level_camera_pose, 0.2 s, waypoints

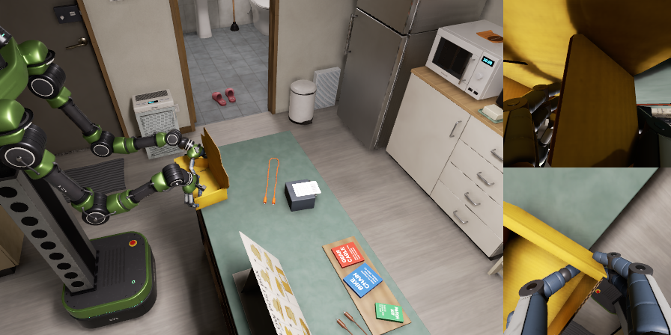R -269 1183 1017, 13 99 -6, -45 1 -89, 15, tips 0 -15 141, 12 16 144, -12 17 144. L -255 1199 1219, 41 62 -67, 85 0 52, 72, tips 0 47 145, 12 -42 145, -12 -42 146. Base. Camera 2064, -1 69 72, 100 2 0
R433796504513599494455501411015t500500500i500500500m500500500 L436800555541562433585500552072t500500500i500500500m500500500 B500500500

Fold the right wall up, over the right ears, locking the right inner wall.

R433798503512599493454499411001t500513495i500486495m500483493 L435804555540564435586498551069t500497500i500501501m500501500 B500500499
